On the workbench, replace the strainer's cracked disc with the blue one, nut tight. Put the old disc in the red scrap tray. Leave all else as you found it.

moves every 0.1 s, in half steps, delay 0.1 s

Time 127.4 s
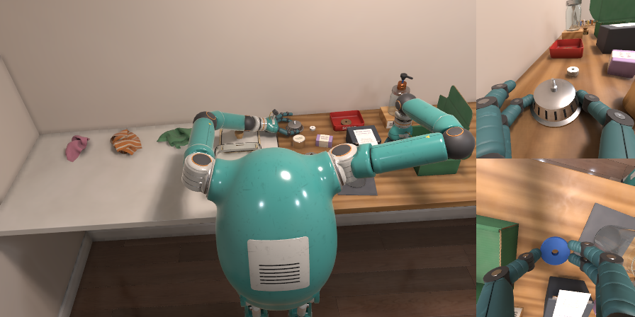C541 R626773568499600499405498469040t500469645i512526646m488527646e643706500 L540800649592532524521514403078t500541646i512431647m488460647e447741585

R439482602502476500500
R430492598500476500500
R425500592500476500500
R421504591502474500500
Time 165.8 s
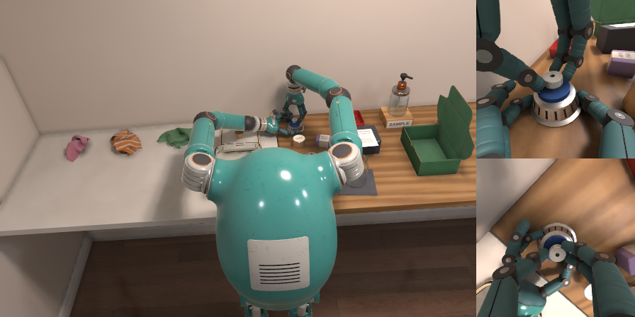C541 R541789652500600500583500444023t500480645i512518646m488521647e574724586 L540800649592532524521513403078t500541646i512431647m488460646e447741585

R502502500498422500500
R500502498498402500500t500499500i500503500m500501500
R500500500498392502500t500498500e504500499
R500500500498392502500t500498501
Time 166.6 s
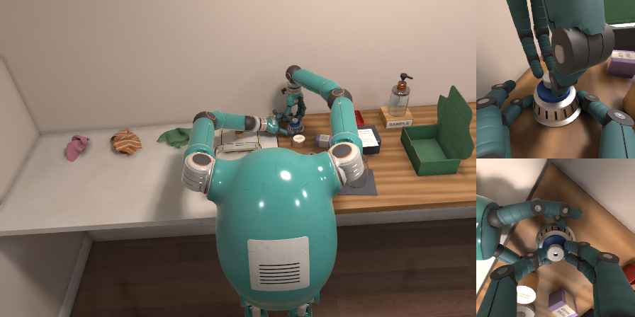C541 R541789651500600500564500577028t500477646i512522647m488523647e576726586 L540800649592532524521513403078t500541646i512431647m488460646e447741585

R502500500498392502500
R502502500498392502500
R502500502498392500500e498500498
R500500502500390500500
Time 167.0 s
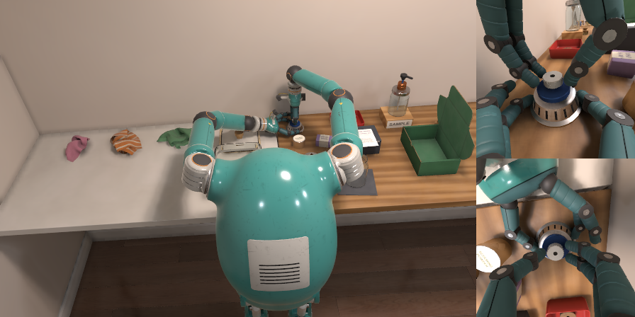C541 R541789651500600500487500599029t500476645i512522646m488523647e576727586 L540800649592532524521513403078t500541646i512431647m488460646e447741585

R500500502500390500500
R502502502498390500500 L499514496
R500500502498392500500e498500500
R500502502498392500500
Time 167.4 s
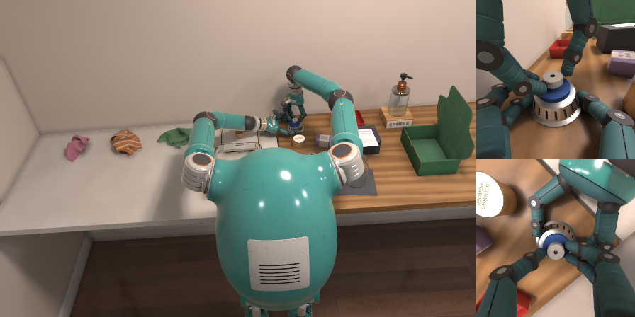C541 R542789651500600500418500557029t500476645i512523646m488523647e576727586 L540800649592532524521513403078t500541646i512431647m488460646e447741585

R501502504498392502500 Lm500503500
R501502504498390502500 Lm500505501
R500500502500390500500e500498500 Lm500508501
R498500502500390500500 Lm500514500
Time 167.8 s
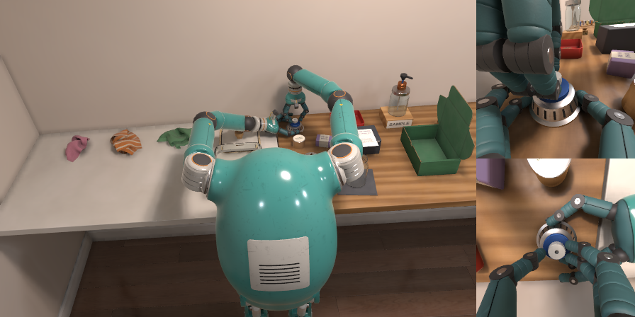C541 R542789652500600500402500478029t500476645i512523646m488523647e576728586 L540800648592532524520513403078t500539646i512431647m488457647e446741585

R498500502498392500500 Lm500519498
R498504502498392500500 L498512502m500523497
R501500504500392502500e500498500
R500500502500398502500
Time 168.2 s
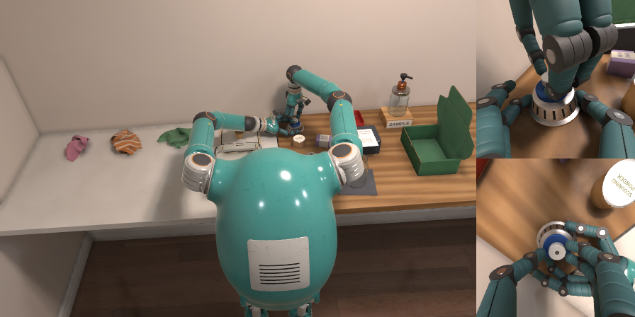C541 R541789652500600500450500413029t500476645i512523646m488523647e576729586 L540800649592532524521513403078t500540646i512431647m488459647e447741585

R500500502500436500500
hold
hold
R500500500500500500500
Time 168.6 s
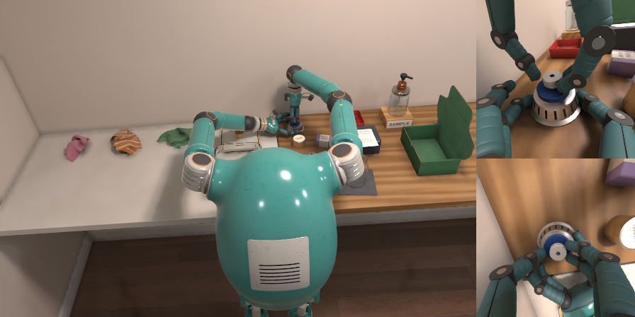C541 R541789652500600500486500401029t500476645i512523646m488523647e575729586 L540800649592532524521514403078t500541646i512431647m488460647e447741585

hold
hold
R500502502500502500500t500504500i500496500m500495500
R500502502500504500500t500511500i500490500m500494500
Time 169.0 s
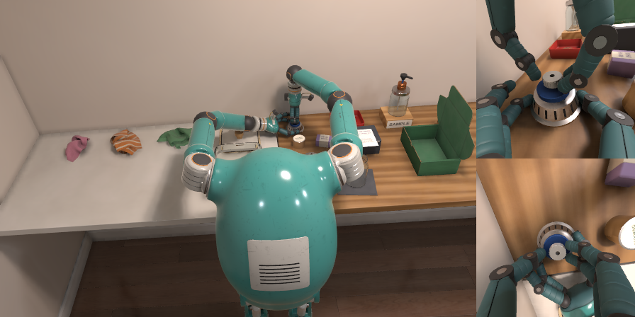C541 R541789652500600500486500401029t500476645i512522646m488522647e576729586 L540800649592532524521514403078t500541646i512431647m488460647e447741585

R500500500500506500500i500490500m500494500
R502500500500512500500t500505500i500501500m500497500
R502502502500530500500t500505498i500495498m500494498
R500502502500554500500t500517492i500486494m500485494
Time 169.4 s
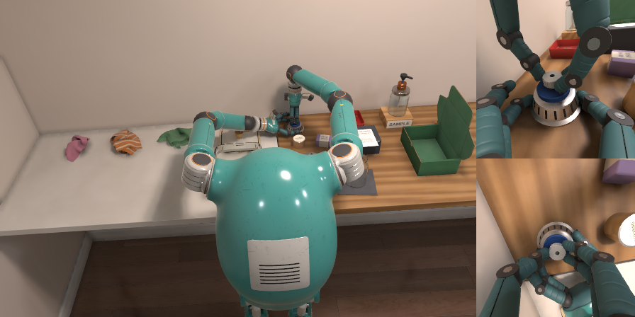C541 R541789652500600501478501402019t500483646i512519647m488519648e576729586 L540800649592532524521514403078t500541646i512431647m488460647e447741585

R500502502500580500500t500520490i500482493m500482493e498494500
R502500500500600500500t500520490i500482493m500482493
R500500500500608500500t500521490i500481493m500482493
R500500500500610498500i500482493
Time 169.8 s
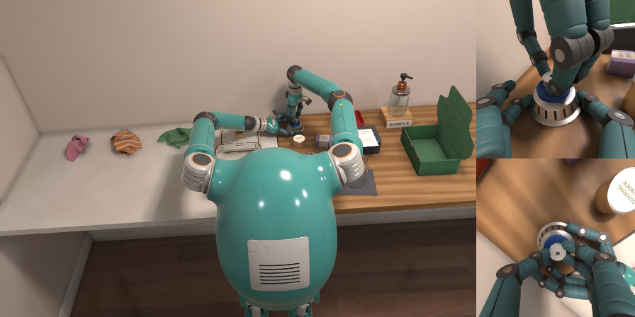C541 R542789652500600500424500435016t500485645i512517646m488517647e576728586 L540800649592532524521514403078t500541646i512431647m488460647e447741585

R500500500502610498500m500482493e500494500
R500500500502610500500t500524488i500480492m500480492
R498500502502610500500t500523488i500481492m500481492
R498500502500610500500t500526486i500479491m500479491e498494500
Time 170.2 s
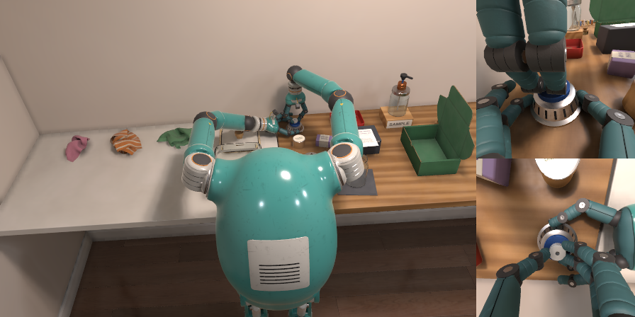C541 R542789651500600500401500513015t500485645i512517646m488517647e577728586 L540800649592532524521514403078t500541646i512431647m488460647e447741585

R498500502502610500500t500528484i500476490m500477490
R498500502502610498500t500530483i500476489m500476489
R498500502502610500500
R499500504502610500500e496494501
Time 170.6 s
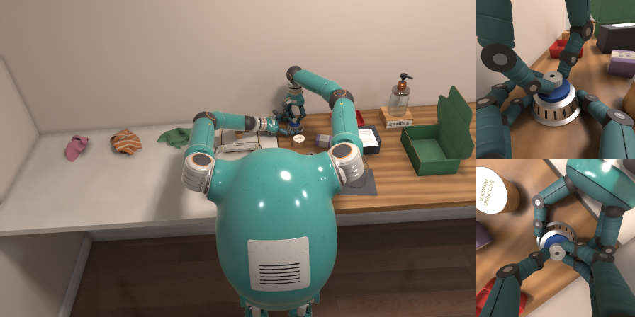C541 R541789651501600500442500582015t500484645i512516646m488516646e577727586 L540800649592532524521514403078t500541646i512431647m488460647e447741585

R499500504500610500500
R499500504500610500500
R501500504502612498500 L499514496
R501500504502608498500e496492501
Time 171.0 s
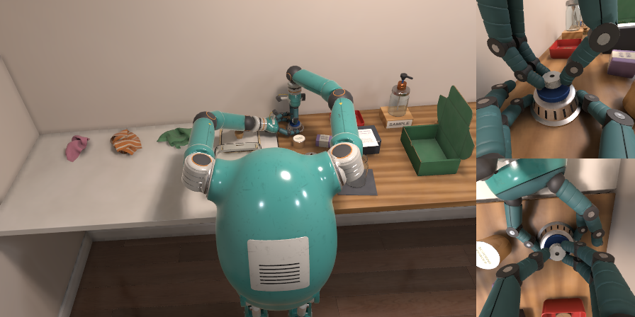C541 R541789651500600499522501598015t500484645i512516646m488516646e576727586 L540800649592532524521514403078t500541646i512431647m488460647e447741585

R501500504502586500500
R503500504502564500500
R503500504500548500500
R503500504500540500500
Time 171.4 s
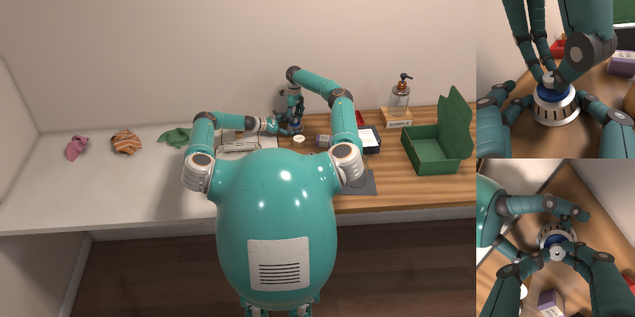C541 R541789651500600500573500568015t500484645i512516646m488516646e576726586 L540800649592532524521514403078t500541646i512431647m488459647e447741585

R503500504500538500500
R503500504500536500500
R503500504500536498500
R503500504500536498500
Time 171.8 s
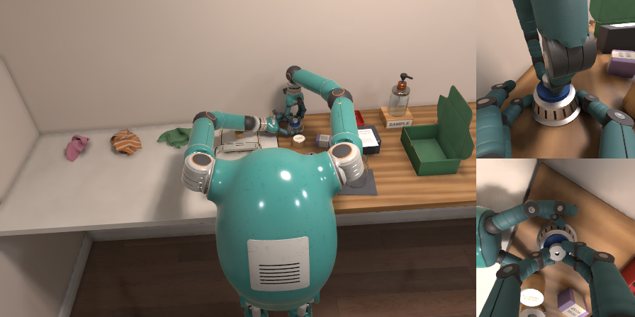C541 R541789651500600500589501545015t500484645i512516646m488516646e575726586 L540800649592532524521514403078t500540646i512431647m488459647e447741585

R503500504502528500500
R503500504502518500500
R503500504500514500500e496492499
R503500504500512500500
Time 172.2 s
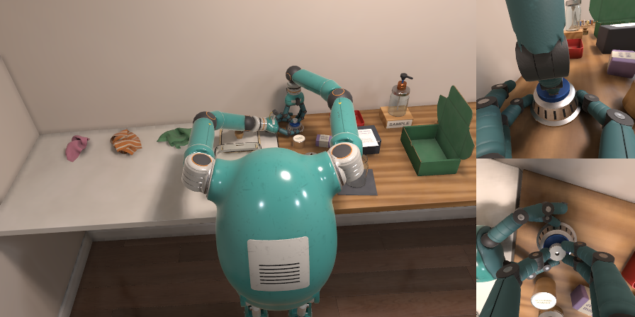C541 R541789651500600500596500528015t500484645i512516646m488516646e575725586 L540800649592532524521514403078t500540646i512431647m488459647e447741585

R502500502500512500500
R502500502500514500500
R503500504500514498500
R503500504500512498500
